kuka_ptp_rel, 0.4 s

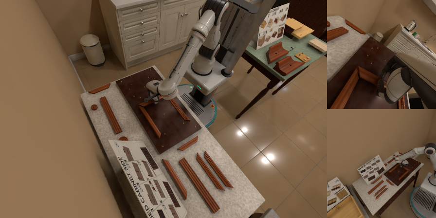R joints -15 24 106 -59 88 111, 549 0 39, 0 -1 -100, -25 -97 1, 0, tips 24 51 155, 26 79 158, 9 64 89, -15 61 79, -31 59 72. Torso joints 455. Base. Camera 907 449 873, -38 -35 -86, -76 64 7

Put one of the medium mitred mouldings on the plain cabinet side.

PTP_REL {A1 -0.39, A2 0.55, A3 0.08, A4 -0.28, A5 -0.36, A6 -0.14}
